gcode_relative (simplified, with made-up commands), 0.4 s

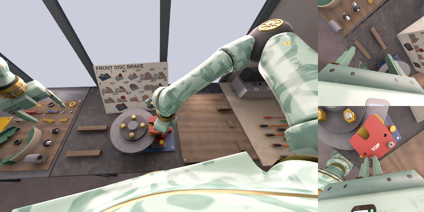R 312 -82 140, -1 1 -100, 79 -61 -1, 11. L 430 368 245, 0 0 -100, 53 -85 0, 89. Base. Head -12 54. Camera 116 -15 601, 57 -12 -81, -21 -98 0

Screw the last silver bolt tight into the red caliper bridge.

T1 G91 G1 X-0.3 Y0.2 Z-0.1 A-0.9 B0.3 C-44.8 S0.4
